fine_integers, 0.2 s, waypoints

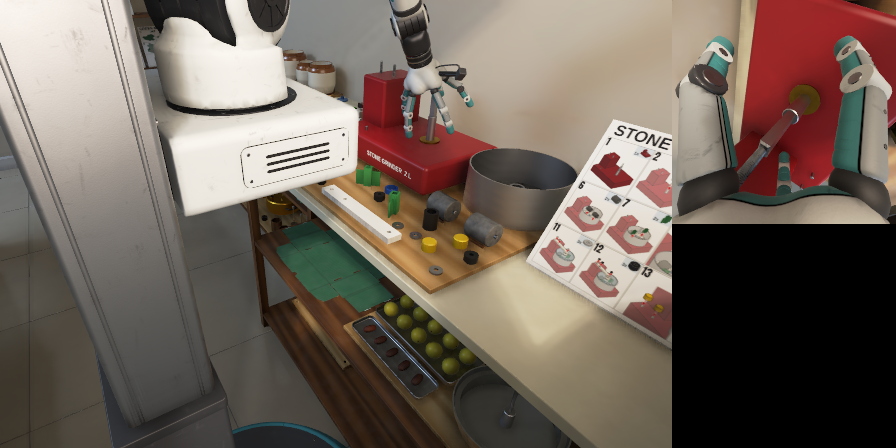R 698 318 1012, 44 0 -90, -72 59 -35, 158, tips 0 -89 147, 85 -28 147, 53 72 146, -52 72 147, -86 -28 147. Base. Camera -96 -476 1347, 45 72 -53, 85 -53 0
69758,31829,101169,-12258,24277,-2828,15810,0,-8940,14680,8482,-2776,14666,5279,7235,14643,-5244,7245,14650,-8577,-2779,14653,0,0,0

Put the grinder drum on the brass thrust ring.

69728,31808,101429,-12258,24279,-2828,15810,0,-9095,14687,8513,-2785,14634,5249,7257,14623,-5284,7280,14630,-8520,-2773,14636,4,-2,0
